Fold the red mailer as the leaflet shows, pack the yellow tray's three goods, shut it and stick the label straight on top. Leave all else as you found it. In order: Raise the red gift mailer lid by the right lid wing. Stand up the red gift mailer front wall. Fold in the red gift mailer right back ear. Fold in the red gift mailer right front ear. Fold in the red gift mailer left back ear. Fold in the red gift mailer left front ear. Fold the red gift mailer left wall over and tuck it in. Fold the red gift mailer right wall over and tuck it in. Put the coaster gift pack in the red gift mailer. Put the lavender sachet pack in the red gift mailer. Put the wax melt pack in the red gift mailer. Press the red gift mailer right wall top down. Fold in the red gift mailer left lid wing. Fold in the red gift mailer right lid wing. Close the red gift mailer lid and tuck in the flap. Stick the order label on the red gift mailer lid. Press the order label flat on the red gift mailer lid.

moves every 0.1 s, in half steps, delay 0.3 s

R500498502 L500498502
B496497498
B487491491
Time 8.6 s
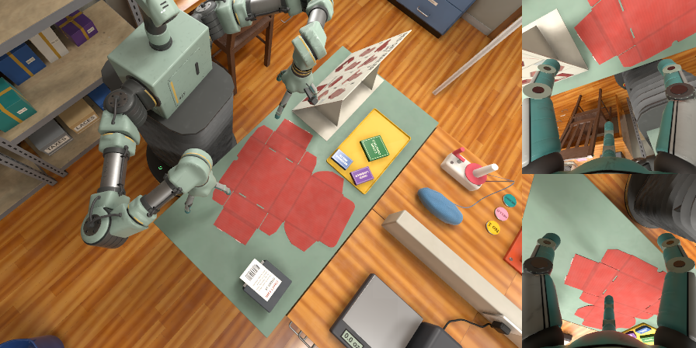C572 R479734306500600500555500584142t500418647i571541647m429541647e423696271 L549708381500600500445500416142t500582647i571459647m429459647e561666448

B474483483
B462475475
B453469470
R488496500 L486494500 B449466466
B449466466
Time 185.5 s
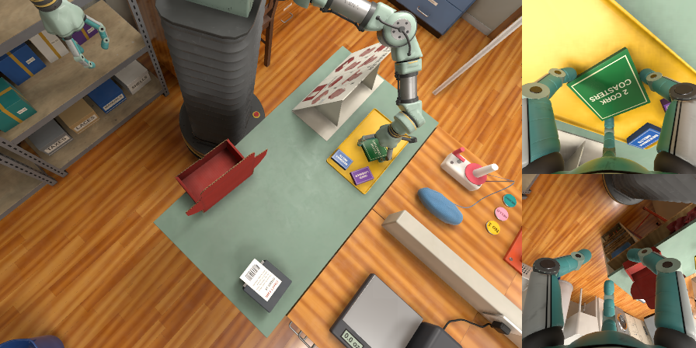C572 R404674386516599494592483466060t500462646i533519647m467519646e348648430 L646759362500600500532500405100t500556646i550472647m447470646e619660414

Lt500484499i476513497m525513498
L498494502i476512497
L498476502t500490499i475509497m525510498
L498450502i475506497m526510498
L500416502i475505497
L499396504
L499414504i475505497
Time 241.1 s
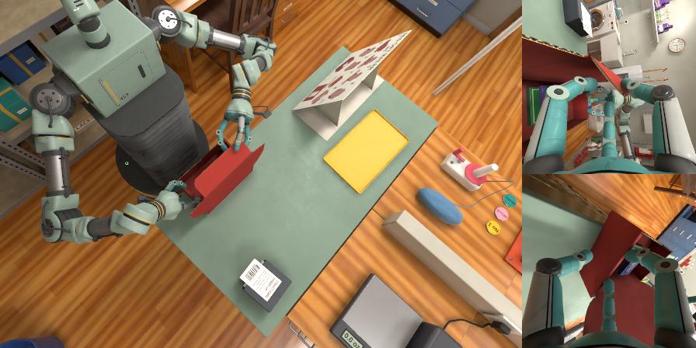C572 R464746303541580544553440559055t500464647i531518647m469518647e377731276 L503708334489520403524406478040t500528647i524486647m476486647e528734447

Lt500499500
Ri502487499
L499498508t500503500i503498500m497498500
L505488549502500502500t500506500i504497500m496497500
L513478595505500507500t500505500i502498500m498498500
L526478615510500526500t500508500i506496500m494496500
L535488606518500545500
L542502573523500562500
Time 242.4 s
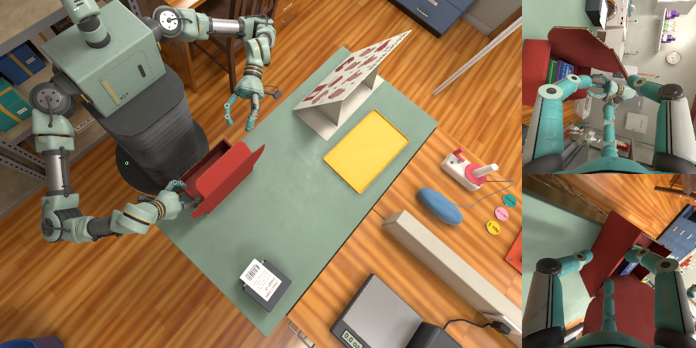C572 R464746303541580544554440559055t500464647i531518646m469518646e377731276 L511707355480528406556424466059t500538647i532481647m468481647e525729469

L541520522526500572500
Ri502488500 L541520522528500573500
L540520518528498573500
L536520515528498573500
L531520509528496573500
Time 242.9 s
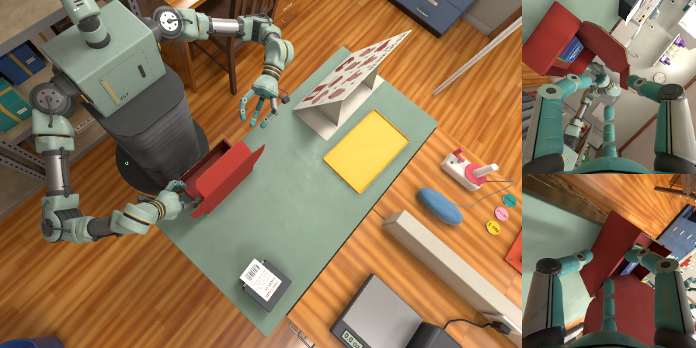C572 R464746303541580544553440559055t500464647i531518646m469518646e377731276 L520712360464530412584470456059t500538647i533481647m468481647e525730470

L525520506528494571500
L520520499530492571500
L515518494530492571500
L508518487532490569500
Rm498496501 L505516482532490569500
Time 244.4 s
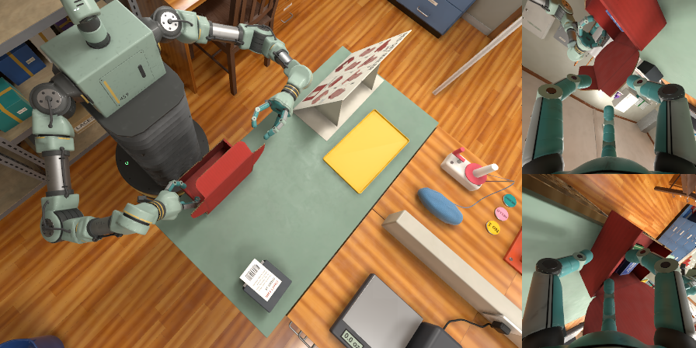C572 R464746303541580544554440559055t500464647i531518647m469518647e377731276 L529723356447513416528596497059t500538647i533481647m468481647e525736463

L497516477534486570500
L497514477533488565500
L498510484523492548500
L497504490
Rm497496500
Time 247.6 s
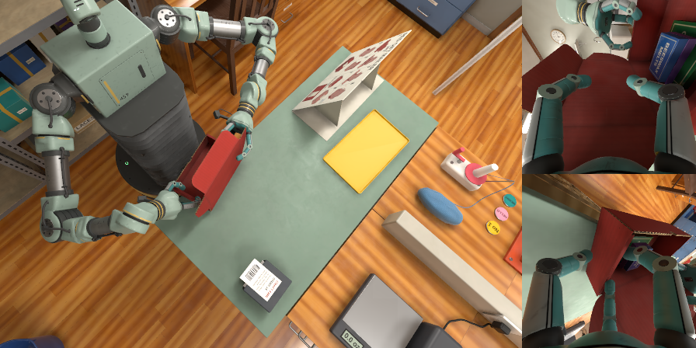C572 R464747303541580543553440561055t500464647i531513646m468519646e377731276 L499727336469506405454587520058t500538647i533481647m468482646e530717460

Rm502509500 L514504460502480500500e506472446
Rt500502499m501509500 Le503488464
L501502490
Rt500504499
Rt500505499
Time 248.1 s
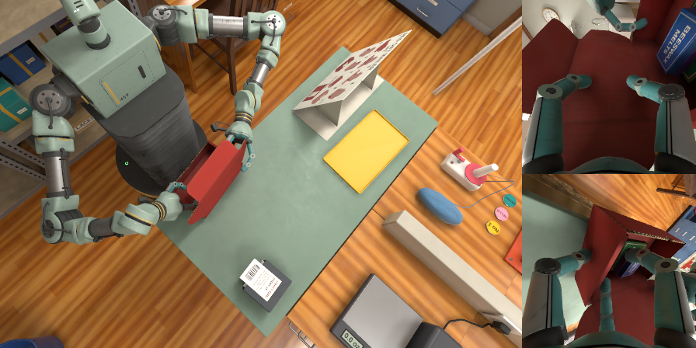C572 R464749302539581543554442560056t500462647i531518647m469514646e377731276 L503728325483506402451586514060t500538647i533481647m467481647e532705448

L494500499m500501499
Rt500506499
hold
Rt500506499
Rt500507499
Lm499499500
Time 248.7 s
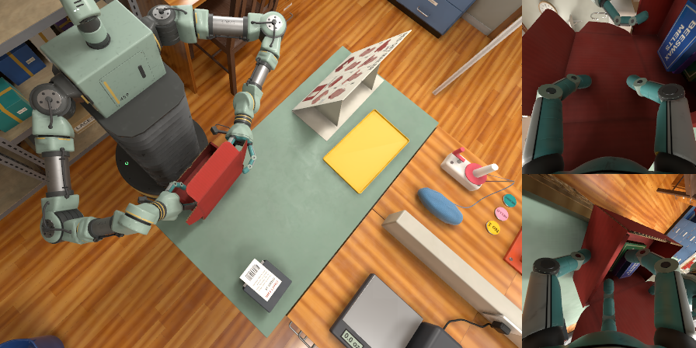C572 R464749302539581543555442560057t500462647i531518647m469517646e377731276 L503728325484507402451586514059t500538647i533481647m467482646e532704447

Rt500507499
hold
hold
Rt500507499 Lm500500501
hold
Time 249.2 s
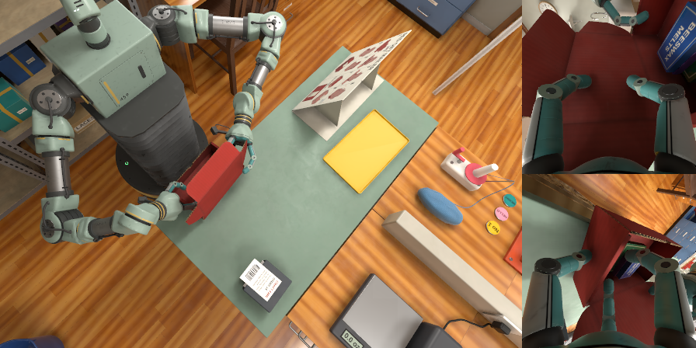C572 R464749302539581543555442560056t500464647i531518647m469517646e377731276 L503728324484507402451586514060t500538647i533481647m467481646e532704447

hold
hold
Lm501500500
hold
hold
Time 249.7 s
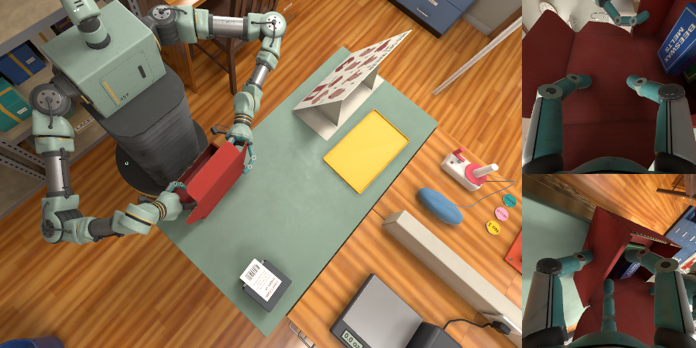C572 R464749302539581543555442560055t500465647i531518647m469517646e377731276 L503728325484507402451586514060t500538647i533481647m467481647e532704447

Rt500505498
hold
L494500501500500500500m500500499
L488498514500506500500
L481496534500514500500e496544540
L478494553500522500500
Rt500504499 L480496566500524500500
Rt500503500 L488500569500526500500
L494506570500526500500e470606566
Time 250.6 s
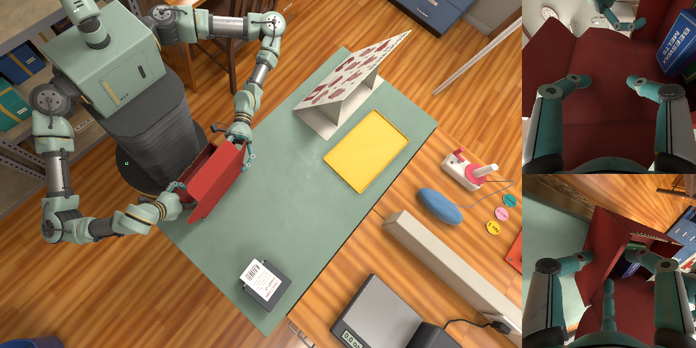C572 R464749302539581543555442560054t500466646i531518647m469517646e377731276 L501728328478507403452586517059t500538647i533481647m467481646e532709452

Rt500500501 L504510567500526500500e467600560
Rt500499500 L515510567500528500500
Rt500498500 L525508562498526500500
Rt500497500 L534508557498522500500
L530504543498514500500
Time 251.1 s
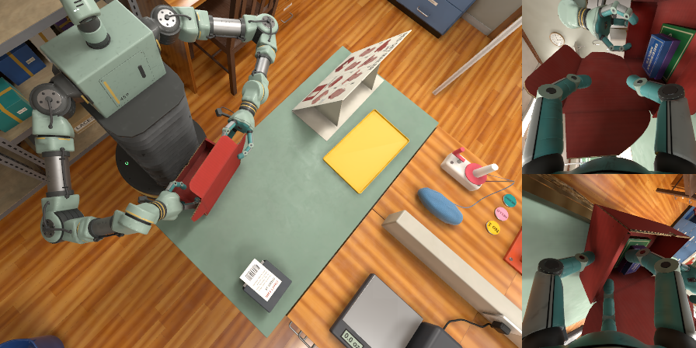C572 R464749303539581543554442560053t500468646i531518647m469517646e377731276 L500729342461507408456586526060t500538647i533481647m467481646e526727467

L517500525
Rt500499500 L505498511
hold
hold
hold
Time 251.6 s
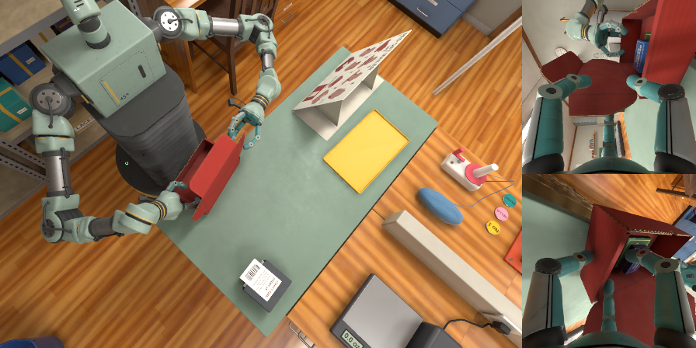C572 R464749303539581543554442560055t500465646i531518647m469517646e377731276 L505731351452507413459586529060t500538647i533481647m467481646e523731472

hold
hold
L498496502
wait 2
R498498500488494502500t500505500i495497500m505498500 L506494531
R498500500475488506500t500511500i490494500m510495500 L518492559
R500500502462484509500t500511500i490494500m510495500 L531492577
R499500504458482510500t500505498i492496497m508495497 L543490569
R500500502458482510500t500499500i498499500m502499500 L553490528
R500500500458482510500t500505499i493496498m506496498 L559490482
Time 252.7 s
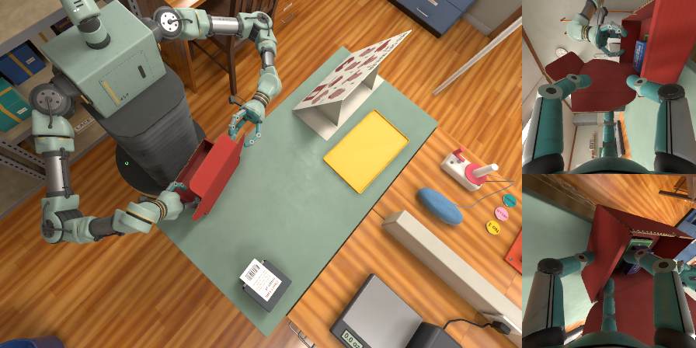C572 R464749302536585538553447566041t500472646i525514647m475514647e379727275 L507730356452507413459586529060t500538647i533481647m467481646e521729478

R498502498460482512500t500506499i493496498m506496498 L561492444
R498502498462484511500t500507498i493496497m507496497 L559492428
R498500500473488508500t500502501i499500502m500500502 L559492426
Rt500500502i501501503m499501503 L554490431500500500500
R496496501494498501500t500500502i501500503m499501503 L537492451
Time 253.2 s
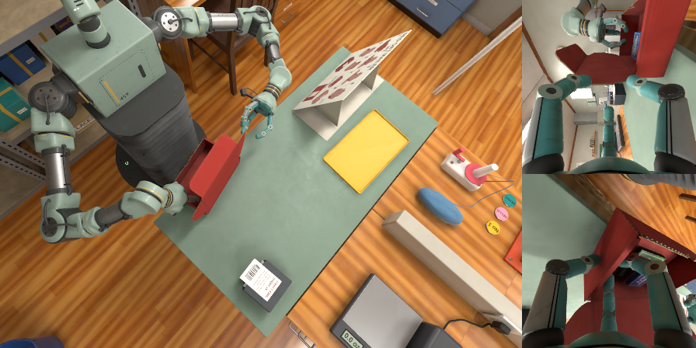C572 R464750302526595515546474585021t500479645i515509644m484509644e386717274 L518729357452507413459586529060t500538647i533481647m467481646e524730473

Rt500503501i497498501m503499501 L518494474
Rt500504500i496497500m504498500
Rt500505500i495497500m504497500
Rt500501500i495497500m504497500
Ri494497499m504497500
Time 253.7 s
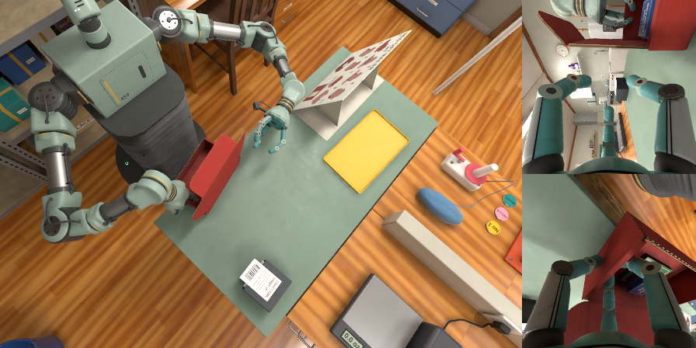C572 R464751301523597507544483588018t500482647i514508647m485509647e387715274 L527728346451507413459586530060t500538647i533481647m467481646e527731462

Ri494496499m501500500 L498498500
Ri494496499
R496500499t500506497i494495496m506496496
Rt500516492i482488486m519489488
Rt500524486i473483475m528483478
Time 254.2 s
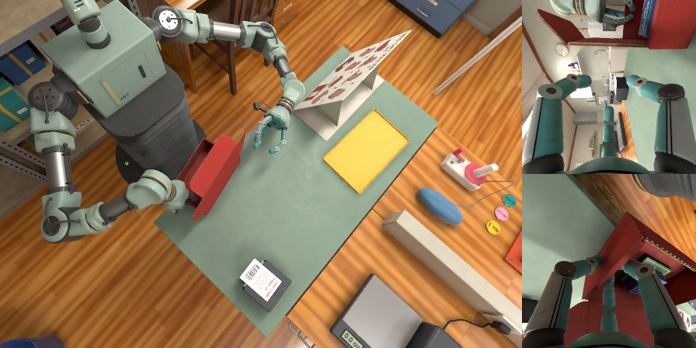C572 R464750301523597507544483588011t500482647i508506648m489507647e387715274 L527728346452507413459586529060t500538647i533481647m467481646e527731462

Rt500526484i472482473m528483476
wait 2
R496494501500506500500
R498494502500510500500
R498494502500516500500
R498496502500518498500
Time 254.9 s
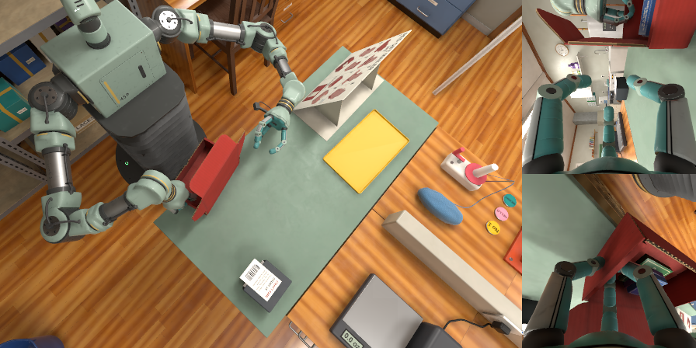C572 R464751301523597507544483588003t500485645i505505645m494505644e387715274 L527728346452507413459586529060t500538647i533481647m467481646e527731462

R498496500500518498500
R498496502500518498500i472482474
R500496502500518500500
R499496504500520500500
R500498502500520500500
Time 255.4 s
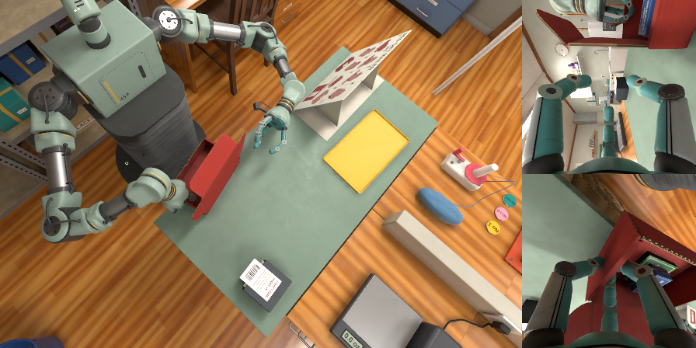C572 R464750301524597504553483583003t500485645i505504645m495506644e387715274 L527728346452507413459586529060t500538647i533481647m467481646e527731462

R499498504500518500500
hold
hold
hold
hold
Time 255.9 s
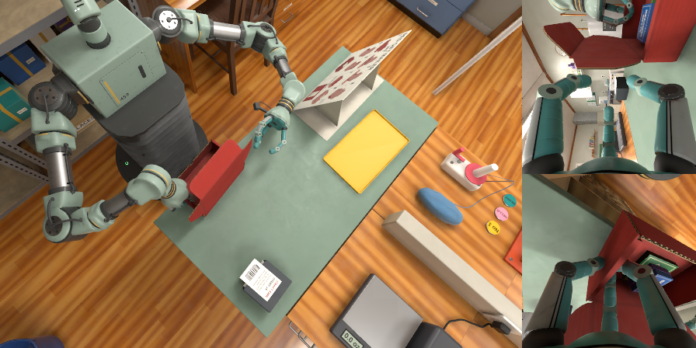C572 R464750302524597501564484575003t500485645i505504645m495505644e389715275 L527728346452507413459586529060t500538647i533481647m467481646e527731462

hold
R498496500
R498494500
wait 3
R498496502502508498500t500527484i470481471m528481474
R498496500502514498500t500529482i468480468m529480471
R498498500500518498500t500529481i468480467m530480470
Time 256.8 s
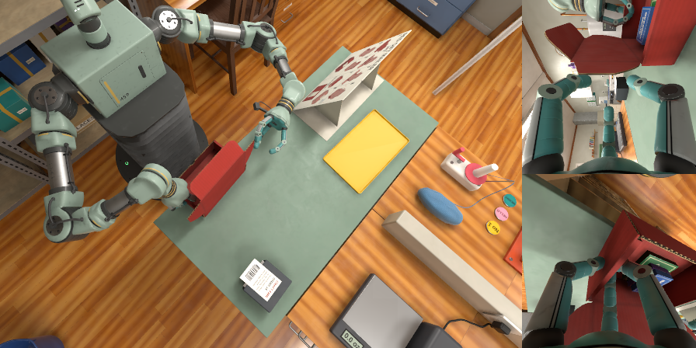C572 R464750302524597501564484575003t500485645i505504645m495505644e389715275 L527728346452507413459586529060t500538647i533481647m467481646e527731462

R498498500500518500500t500523487i474484477m524484479
Rt500508497i490494494m509494495
R498496502500508500500t500499500i501500500m499500500
R498496500t500498500i501501500m498501500
Rt500497499i502501499m497501499
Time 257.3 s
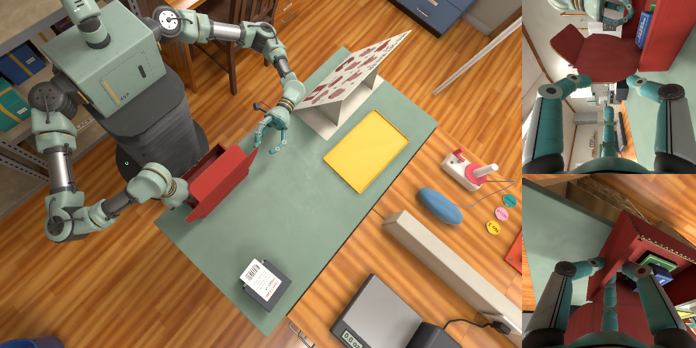C572 R464750302524597499572483568004t500485646i506505646m495506645e389716275 L527728346452507413459586529060t500538647i533481647m467481646e527731462

Rt500497499i503501499m497501499
Rt500490500i513507500m487506501
Rt500491501m483506502
Rt500496501i510505501m488504502
Rt500502500m495501501
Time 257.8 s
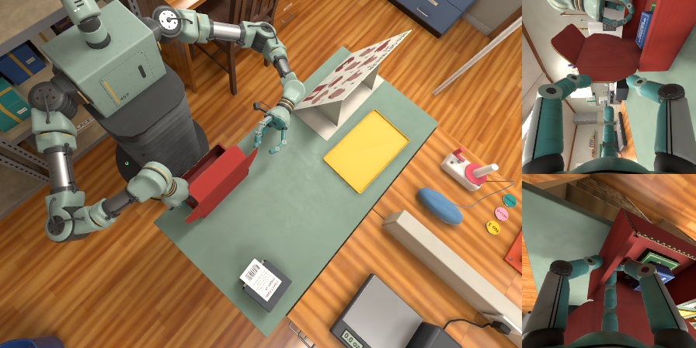C572 R464750301524597498573483567017t500478646i511507646m489509644e389715275 L527728346452507413459586529060t500538647i533481647m467481646e527731462

Rt500497500i507503500m495503500
R496490499506496501500t500488500i513507500m489507500
R496482499510494499500t500479500i519511500m482510500
R496474497514492500500
R496472497514492500500i509505500m491505500
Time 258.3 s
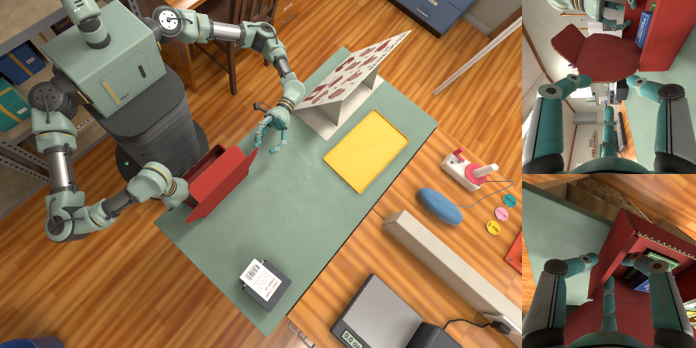C572 R464750301524597498573483567039t500472646i523514646m476514646e389715275 L527728346452507413459586529060t500538647i533481647m467481646e527731462

R496472497516492500500
R496472497516492502500
R496472497516492500500
R495472495516492500500
R493476495519492497500
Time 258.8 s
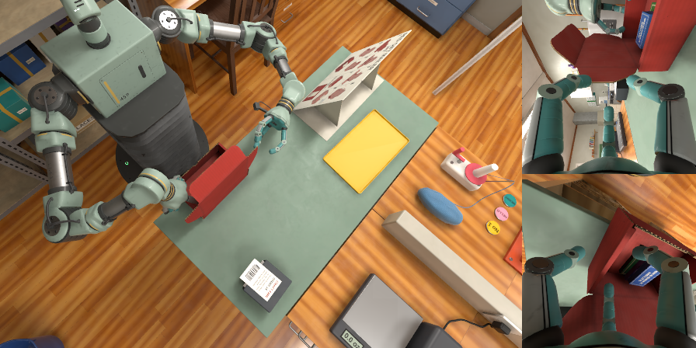C572 R464745301523597510569476569077t500453646i540523647m460523646e388714275 L527728346452507413459586529060t500538647i533481647m467481646e527731462

R489480492521492493500
R485488490522494489500
R482494487522496485500
R480502485521498483500
R478504485521500483500
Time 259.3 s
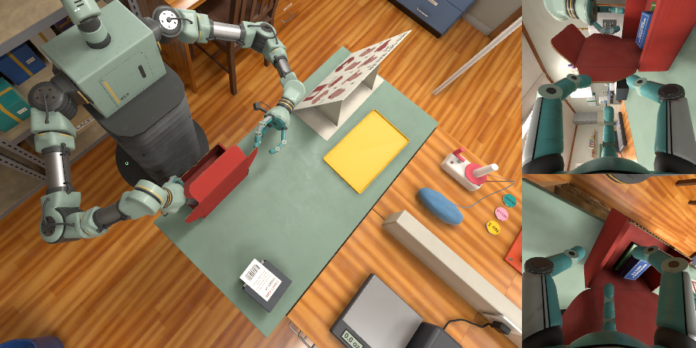C572 R463741300525594524564465569077t500453646i540523647m460523646e385715274 L527728346452507413459586529060t500538647i533481647m467481646e527731462

R478506487521500481500
R480506487519500482500
R485504492514500486500
R491502495
hold
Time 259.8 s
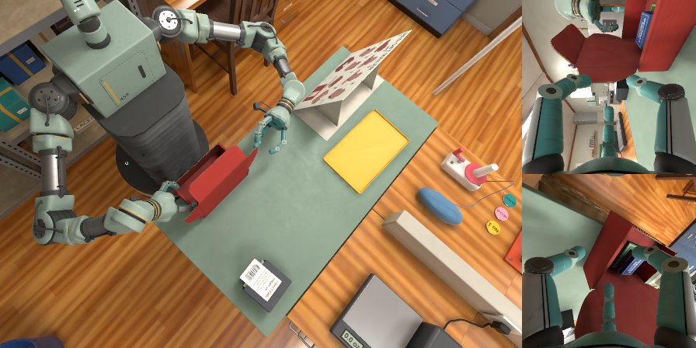C572 R460741298534586537559450563077t500453646i540523647m460523646e378721274 L527728346452507413459586529060t500538647i533481647m467481646e527731462

hold
hold
R498510502
R498524502 L494496499
R496532501 L478496485
R496532499 L460496470
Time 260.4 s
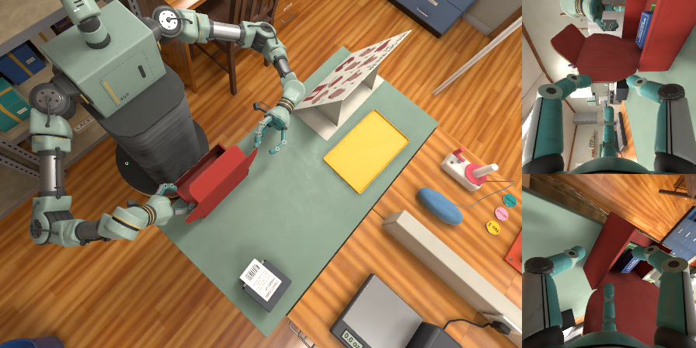C572 R458742297538583541557444561077t500453646i540523647m460523646e373725274 L527728346452507413459586529060t500538647i533481647m467481646e527731462

R496528499 L445498458
R498528500 L443498458500498500500
R498528500 L458498470
Ri500495501m500495501
Rm500494501
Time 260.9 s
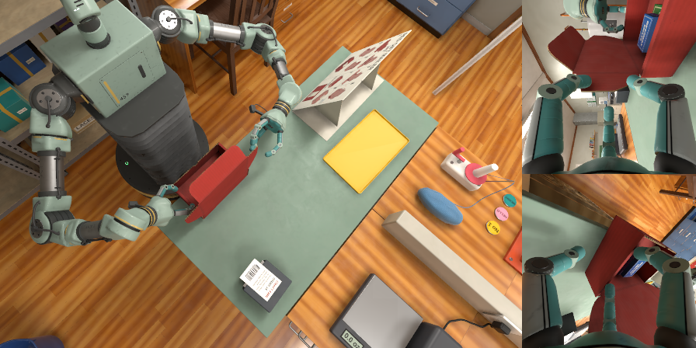C572 R458747297539582541556443561080t500453646i540527646m460527646e371728275 L521728341451507413459586529060t500538647i533481647m467481646e527731458

Ri499493501m501493501
Ri500489501m501492501 L500498500
Ri500488501m501491501
R503520507i498489502
Ri498488502m501490501
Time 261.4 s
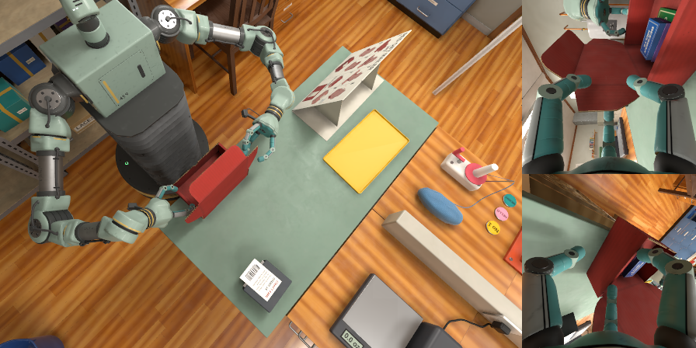C572 R458747296540581542555442560082t500453646i541530646m460530646e371729275 L517728338452507412459586529060t500538647i533481647m467481646e527732457

Ri498487502m501489501 L500500498
Ri498487501m501488501
Ri498486501m501488501
Ri498485501m500487501
Ri498484501m500486501 L500498500
Ri498484500m500486500
Ri499483500m500485500
Ri499483500m499485500 L495498505
Ri499482499 L490498515
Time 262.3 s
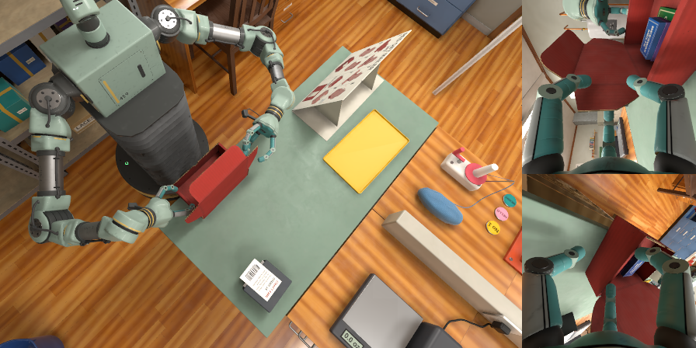C572 R458747297540581543555441560080t500453646i540527647m460526647e371729275 L517728338452507412459586529060t500538647i533481647m467481646e527732457

Rm499485499 L482500524
Ri499482499 L478500529
Rm499485499 L472502528
L472504526
Ri499483499 L470504524
L469506522
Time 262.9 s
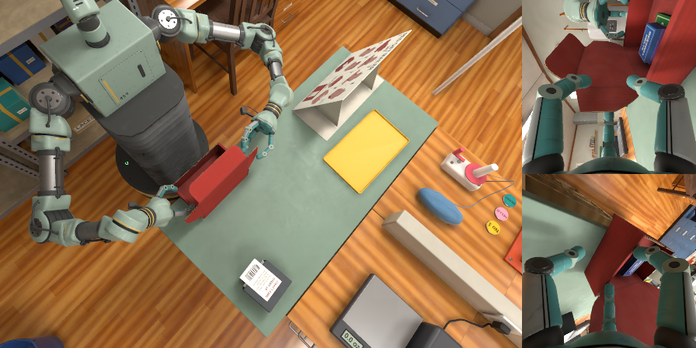C572 R458746297540581543555441560078t500453646i540525646m460524647e371729275 L515728342452506412459586529060t500538647i533481647m467481646e526732461

Ri499482500 L465508519m502502500
L463508515m503503500
Ri500482500 L468506510m504504500
L477504505m505505500
Rm499486500
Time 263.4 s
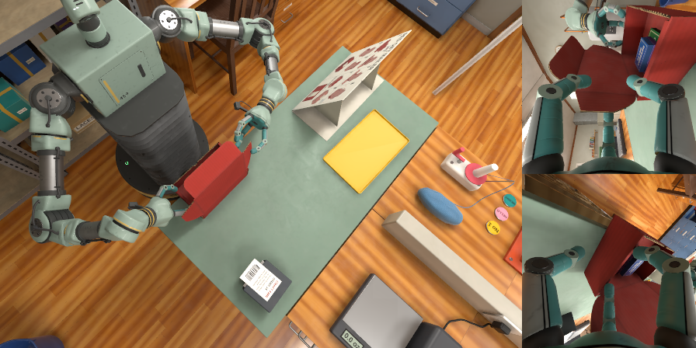C572 R458746297540581543555441560078t500453646i540524646m460524646e371729275 L509730347453506412459586529062t500538647i533481647m464478647e525732468

Lm506506499
L496498497
Lm505506499
L494498497m505506499
Rm498485499 L479500495
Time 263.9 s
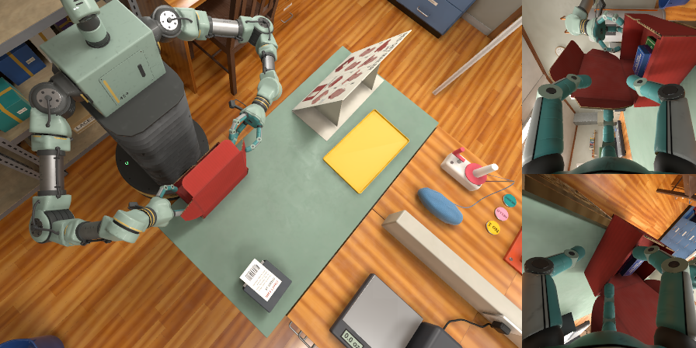C572 R458746297540581543555441560078t500453646i540524646m460524647e371729275 L506730348452506412459586529061t500538647i533481647m466479647e524732469

L461500490m505506498
Ri501483500 L451498479500498500500
L450494469500496500500
L454490457500488500500
Rm498486499 L461488450502482500500m503503499
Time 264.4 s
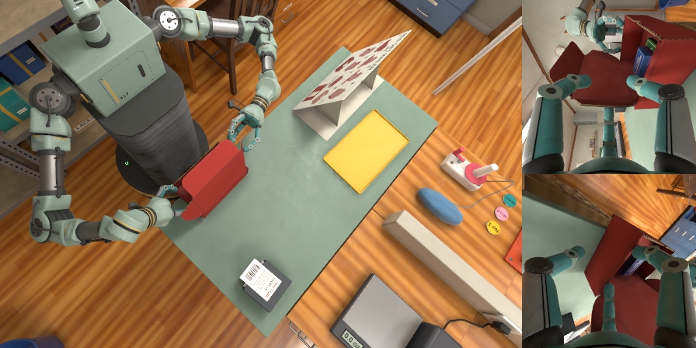C572 R458746297540581543555441560078t500453646i540523646m460524647e371729275 L503731348453506412459586529059t500538647i533481647m468482647e524732468

L470486443500478500500
L480484443500478500500m501501500
L488486442500478500500m500499501
Ri502485500m498487499 L496488441500478500500m499498501e524406431
L505492440500478500500m498498501e518424432
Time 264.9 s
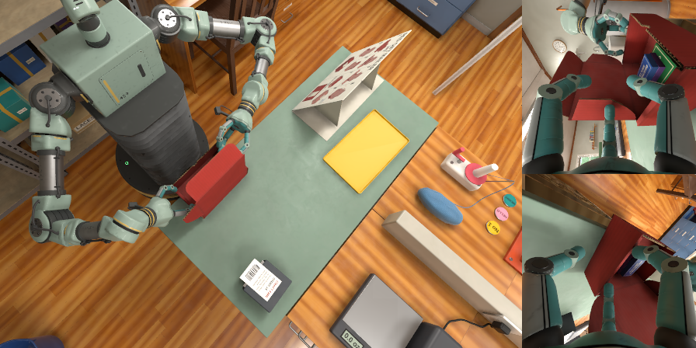C572 R458746297540581543555441560077t500453646i540523646m459523647e371728275 L495729339462506408456586524056t500538647i533481647m470485645e528723461

Rm498488499 L511496441502478498500m498497501e510448431
Rm498489500 L516502442502478498500m497497501e505470434
Ri502486500 L520502446502478498500m497496501e502484442
L514504462500484498500m496496501e500492456
Rm497490500 Lm496496501e499500476
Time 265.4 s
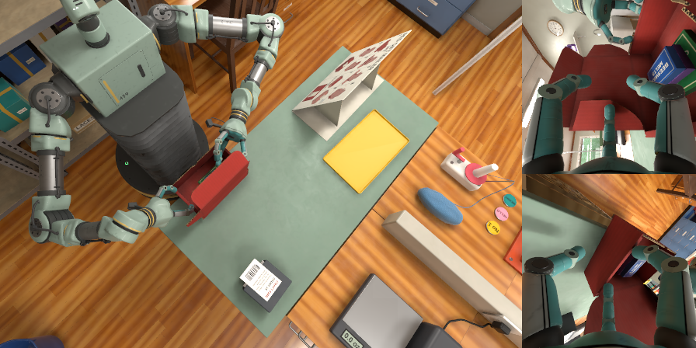C572 R458746297540581543555441560077t500453646i540523646m460522646e371729275 L496727327476506403452586517057t500538647i533481647m470484646e532709447

L503500492500496500500m496496501
L501498496m496496501
Rm497490501
Lm496496501
Rm497491501
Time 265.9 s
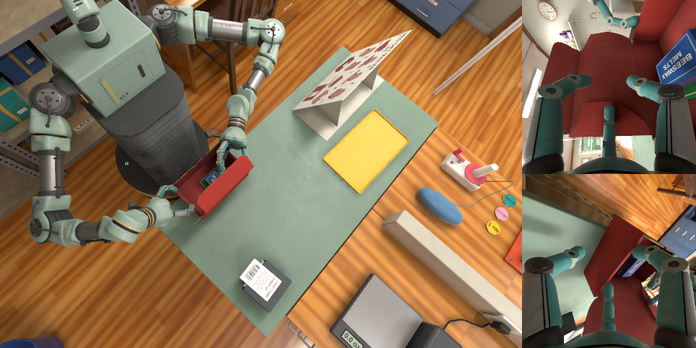C572 R458746297540581543555441560077t500453646i540523647m460522646e371729275 L498728321485507401452586513058t500538647i533481647m468482646e532708443

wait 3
Rm496491501
hold
hold
Rm496492501 Lm498497500
hold
hold
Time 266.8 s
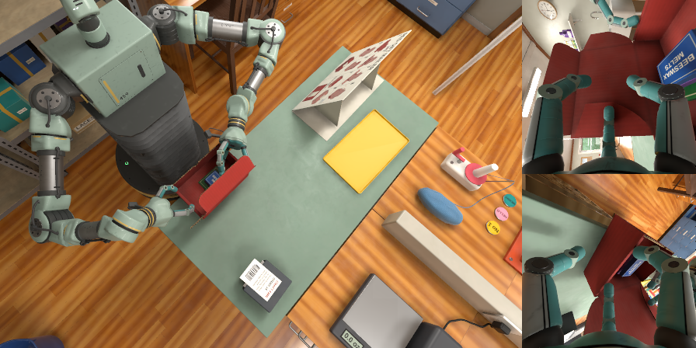C572 R458746297541581542555441560078t500453646i541524647m460523647e371729275 L499728321485507401451586513060t500538647i533481647m467481647e532708442

Ri502483499
Rm495492501
Lm498498501
hold
Lm499499501
L498500502500502500500m499499500
L491498519500510500500
Ri502482498m494492500 L484496538500518500500
L482494556500524500500
L483498564500526500500m499500500
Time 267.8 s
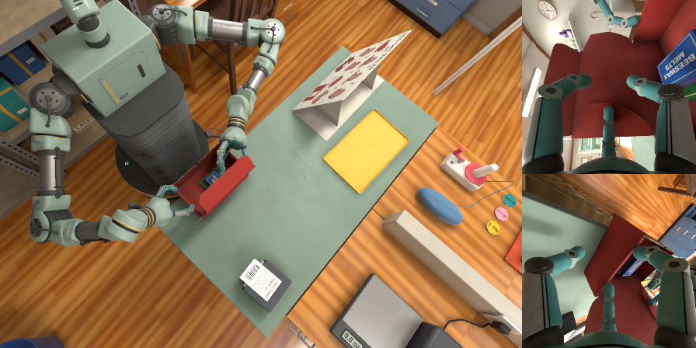C572 R458746297541581542555441559078t500453646i541525647m460523647e371729275 L498728321485507401451586513060t500538647i533481647m467480647e532708443

Ri502481499 L488504567500526500500
L495508566500528500500
Rm494492501 L507512564500528500500m499501500
L517512561500528498500m500501500
L530512559500524500500m501501500
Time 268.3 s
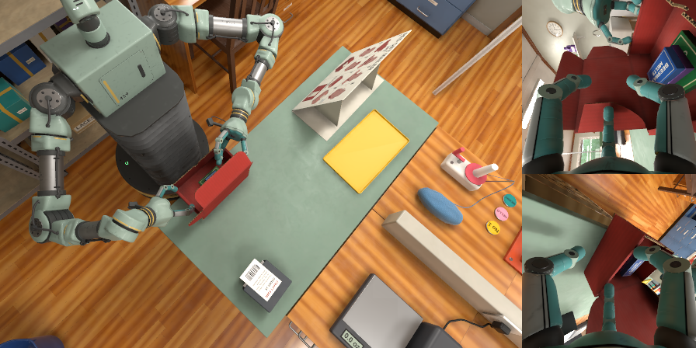C572 R458746297541581542555442559078t500453646i541525646m460524646e371729275 L495728333469506405454586521060t500538647i533481647m466480647e530717458

Ri502480499m493492501 L535510552500520500500
L527506536
Ri502480500m493492502 L516502516
hold
hold
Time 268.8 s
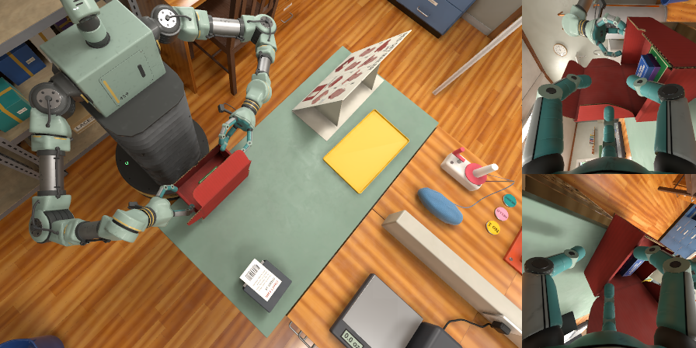C572 R458746297541581542555442559078t500453646i541524646m460524646e371729275 L499730345455507411458586528060t500538647i533481647m467481647e526728467

Ri502480499
Ri502479499m492492501
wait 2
Ri503479498 L496500497
hold
Rm492492500
hold
Ri503479498
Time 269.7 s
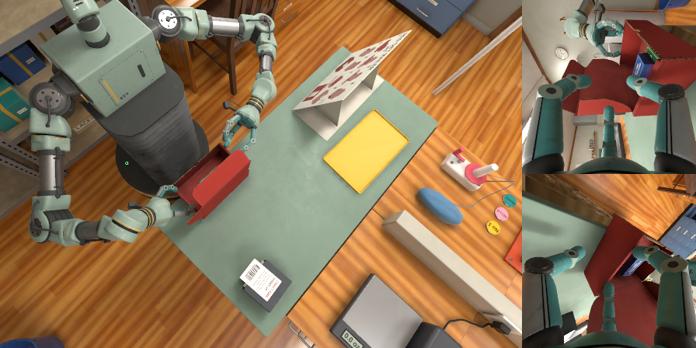C572 R458746297541581542555441559078t500453646i540524647m460523647e371729275 L501731347452507412459586529060t500538647i533481647m467481647e525729468

Rm492492500
hold
R493508495499500506500t500505500i497491500m502495501 L500498512503504492500t500508500i507496500m493496500
R484470484506504503500i496495500m504497500 L505500537509510481500t500509500i508495500
R477446475519512497500t500505500i496496500m504497500 L510500546517520464500m494496500
R476436470534520487500t500505500i495498500m504497500 L510500532523528451500m497498500
R475448474548526479500i495499500m504498500e460542512 L511500510529534440500
R479466475556530476500i496498499m504498499e458566522 L513502492531534436500
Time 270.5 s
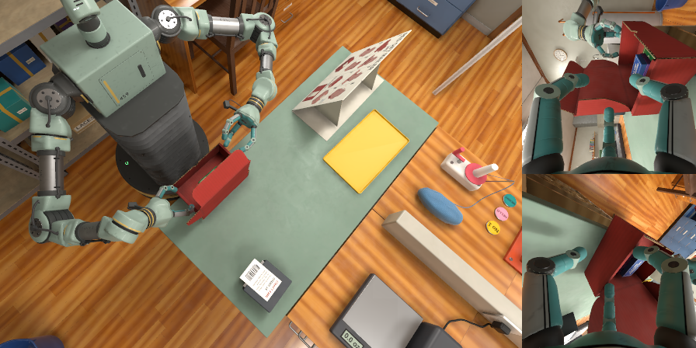C572 R457745295540581544557441557072t500457646i539521647m461522647e370728275 L501731350450512414464588532073t500545647i538478647m461478647e525725471

R481474475560530476500t500513497i483490495m517490496 L514504484534534434500
R483478475560530476500t500504499i495497499m505497499 L514504484534534434500
R483478477560530476500t500498501i503502501m498501501 L512506484534536434500
R483478479558532474500m493504502 L510506483532536434500
R489476476558532474500 L505520482529532441500
